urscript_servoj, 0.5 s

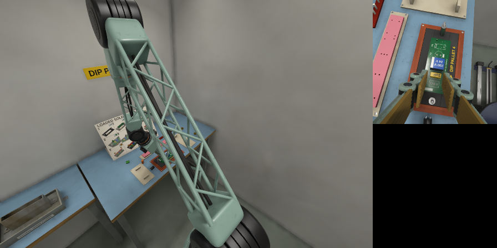R joints 9 43 128 -81 25 157, 623 -243 69, 2 -43 -90, -100 -4 0, 34. Torso joints 155. Base. Camera 38 143 804, 55 -62 -56, -75 -66 0
servoj([0.1656, 0.7453, 2.2287, -1.4126, 0.4364, 2.7377])
rq_move(205)
set_torso([0.155])
set_base([0.000, 0.000, 0.0000])

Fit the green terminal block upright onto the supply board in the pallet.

servoj([0.0373, 0.7519, 2.2463, -1.5625, 0.5922, 2.2893])
